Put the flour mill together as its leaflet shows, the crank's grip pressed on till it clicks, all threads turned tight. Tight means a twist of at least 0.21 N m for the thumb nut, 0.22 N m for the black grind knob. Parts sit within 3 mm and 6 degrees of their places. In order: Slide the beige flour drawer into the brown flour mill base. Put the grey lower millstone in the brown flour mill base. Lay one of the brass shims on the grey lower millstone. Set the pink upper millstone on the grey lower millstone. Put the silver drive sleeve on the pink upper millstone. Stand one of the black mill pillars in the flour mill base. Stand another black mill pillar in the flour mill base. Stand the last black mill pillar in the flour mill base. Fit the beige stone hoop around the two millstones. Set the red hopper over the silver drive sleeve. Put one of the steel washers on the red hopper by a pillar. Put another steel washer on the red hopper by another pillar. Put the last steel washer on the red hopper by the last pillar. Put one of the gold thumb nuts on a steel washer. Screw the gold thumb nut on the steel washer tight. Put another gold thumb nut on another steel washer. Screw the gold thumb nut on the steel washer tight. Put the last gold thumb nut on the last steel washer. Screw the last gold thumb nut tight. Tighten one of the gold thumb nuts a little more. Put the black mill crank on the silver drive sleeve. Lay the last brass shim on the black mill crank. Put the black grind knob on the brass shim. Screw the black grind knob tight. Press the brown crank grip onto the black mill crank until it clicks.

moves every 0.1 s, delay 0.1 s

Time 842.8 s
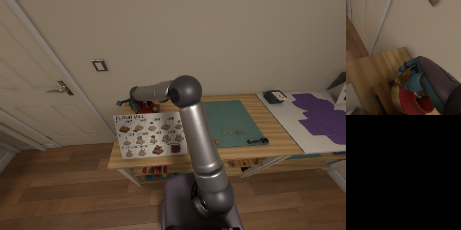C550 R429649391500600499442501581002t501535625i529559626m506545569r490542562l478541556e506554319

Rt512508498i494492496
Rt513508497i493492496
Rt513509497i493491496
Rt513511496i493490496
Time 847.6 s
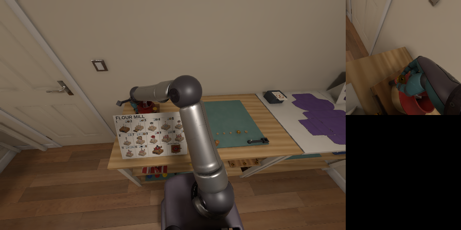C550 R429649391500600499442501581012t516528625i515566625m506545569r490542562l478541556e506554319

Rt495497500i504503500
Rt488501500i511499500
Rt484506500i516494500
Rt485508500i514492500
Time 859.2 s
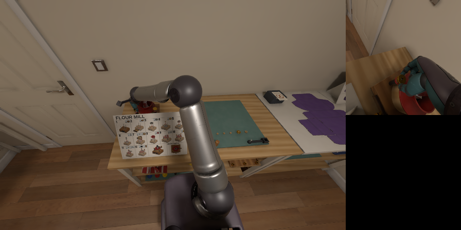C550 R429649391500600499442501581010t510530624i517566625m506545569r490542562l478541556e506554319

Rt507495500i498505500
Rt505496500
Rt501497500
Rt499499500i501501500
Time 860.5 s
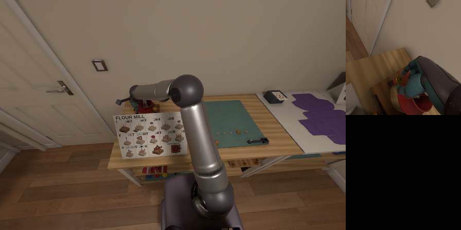C550 R429645391500600499442501581019t515523624i515571626m506543574r490541565l479539560e507553318

R538456492500501500500
R552465490500502500500e540474478
R562474488500503500500e543474475
R567480487
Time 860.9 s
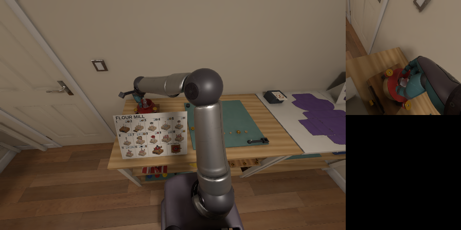C550 R444631388500600500443500582024t515520624i515574626m506544574r490540566l479539560e520543310

R568482487500502500500
R569483487500502500500
R569483487500503500500
R569484487
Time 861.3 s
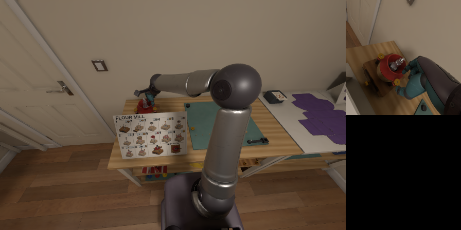C549 R469627385500600500446500584024t515520624i515574626m506544574r490540566l479539560e536539302

R569484487500502500500
R569484487500502500500
R570486487500503500500
R570490487
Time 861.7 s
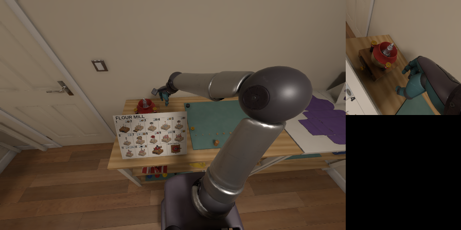C549 R493622380499600500448499586024t515520624i515574626m506544574r490540566l479539560e548533287

R570496487500503500500
R570502487
R570510487500502500500
R568517487500502499500e518501485
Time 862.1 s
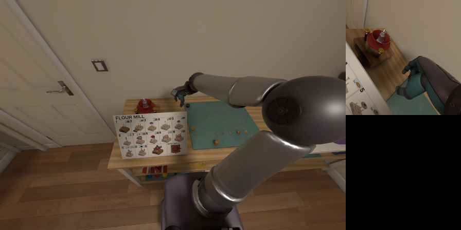C549 R513621377499600501451499587024t515520624i515574626m506544574r490540566l479539560e551532279

R563526488500502499500
R556535489500502500500
R544544491500502500500
R531552494
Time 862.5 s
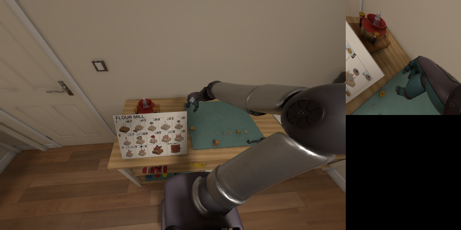C549 R533630374499600501452499588024t515520624i515574626m506544574r490540566l479539560e558533276

R518556496
R509558498
R503559499
R501559499
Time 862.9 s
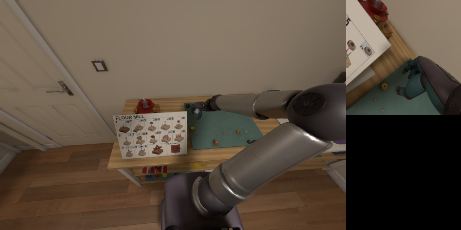C549 R539648373499600500453499588024t515520624i515574626m506544574r490540566l479539560e569538283

R500558499
R499557499
R499550498
R499541498
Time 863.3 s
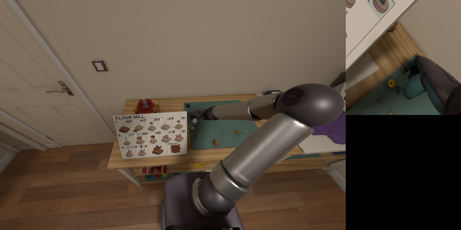C549 R539667373499600500453499588024t515520624i515574626m506544574r490540566l479539560e578547296

R500526498
R500514499
hold
hold
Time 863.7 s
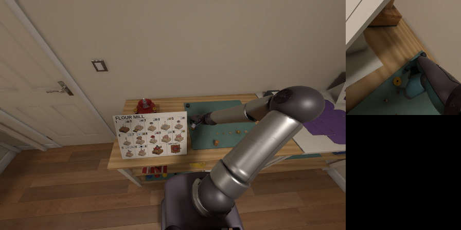C549 R539676373500600501453499588024t515520624i515574626m506544574r490540566l479539560e582554304

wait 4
R499499499
hold
hold
hold
R500507498
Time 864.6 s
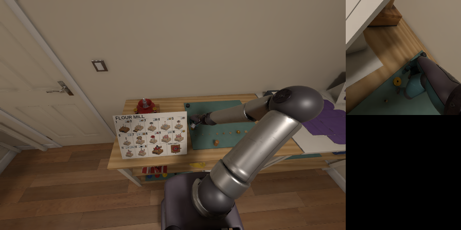C549 R539676373500600501453499588024t515520624i515574626m506544574r490540566l479539560e582554304

R501514498
R501519498
R501517499
R500511498
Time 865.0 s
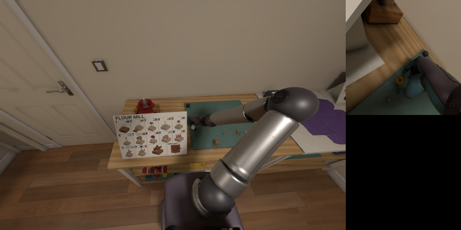C549 R539680373500600500453499588024t515520624i515574626m506544574r490540566l479539560e583556307

R499505499500500499500
hold
Rt500506500i500494500
hold
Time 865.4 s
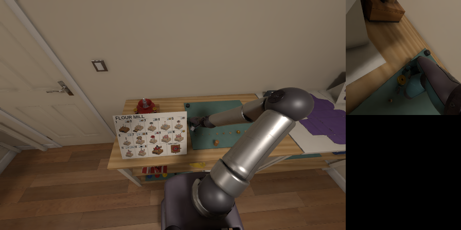C549 R539683373500600500453500588024t515520624i515574626m506544574r490540566l479539560e583558309

Ri500493500
Rt500504500i500493500
Rt500504500i500493500
Ri501493499
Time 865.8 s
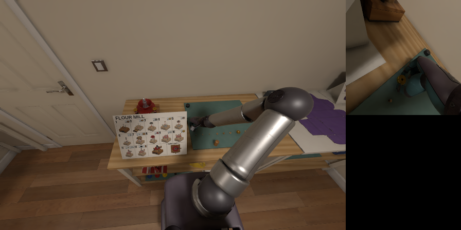C549 R539683373500600500453500588014t515526624i515566626m506544574r490540566l479539560e583558309

Rt500503499i500495498
Rt500507498i501492497m500500498r500500498l500501498
Rt501512497i502489497m500500497r500500497l501500497
Ri502489497
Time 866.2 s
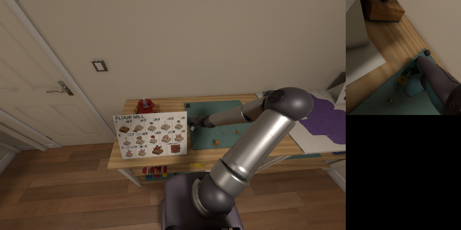C549 R539683373500600500453500588013t515526624i515564625m506544572r490540564l479539558e583558309

Rt501512497m500500497r500500497l501500497
R500496499m500500497r500500497
R500492499m500500497l500500497
R500489499m500500497r500500497l500500498
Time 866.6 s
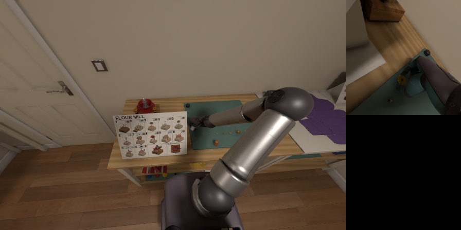C549 R539682373500600500453500588012t515527624i516564625m507544569r490540561l479539555e583558309

R500488499
R501491499m500500497r500501497l500501498
hold
Rm500500497l500501498
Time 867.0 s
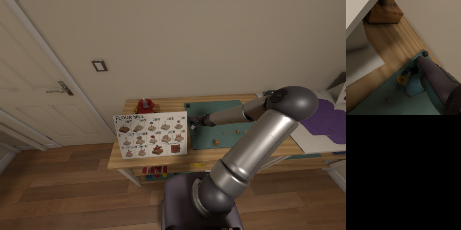C549 R539679373500600500453500588012t515527624i516564625m507544566r490541558l479540553e582556307

hold
Rm500501498r500501499l500501499
hold
R498492500
R495478502500499500500r499501499l500501500
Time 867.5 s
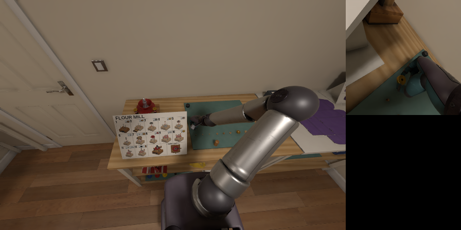C549 R539679373500600500453500588012t515527624i516564625m507545563r490542557l478541551e582555306

R487463506500497500500
R476452512500495500500
R467447517500493500500
R461444520500492500500
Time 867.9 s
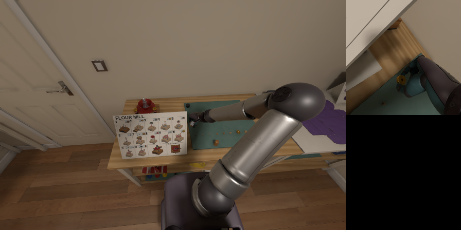C549 R536670374500600500451500587012t515527624i516564625m507545563r490543556l478542551e577549302

R458445522500491500500
R456446523500491500500
R453451524500490501500
R449456526500490501500
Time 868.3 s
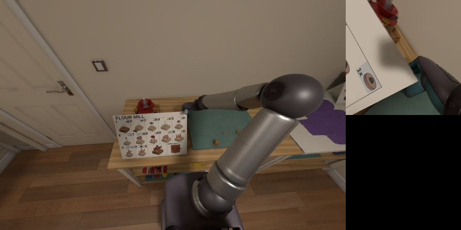C549 R523652382501600500443500582012t515527624i516564625m507545563r490543556l478542551e565542299

R445463529500489501500
R442470531500488500500
R440478532500487500500
R439485533501487500500
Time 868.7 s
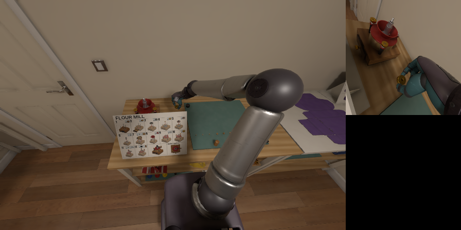C549 R505640391500600500434500575012t515527624i516564625m507545563r490543556l478542551e557542304

R438491533501487500500
R437495533501487500500
R436496533500487501500
R437497534500487501500
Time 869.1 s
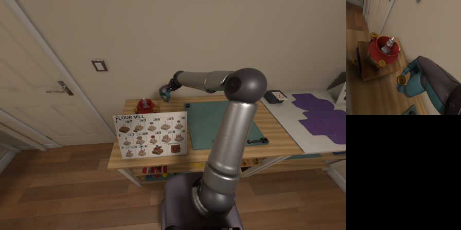C549 R485636402500600500423500564012t515527624i516564625m507545563r490543556l478542551e549549316

R437497534501487501500
R437497534501487500500
R441503531501488500500
R448512527501489500500
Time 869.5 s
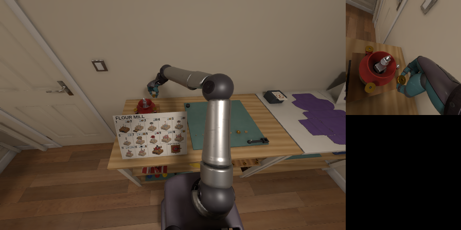C549 R464635413500600500415500552012t515527624i516564625m507545563r490543556l478542551e537561330

R462522521501492500500
R477526513501495501500
R490522506
R497513501
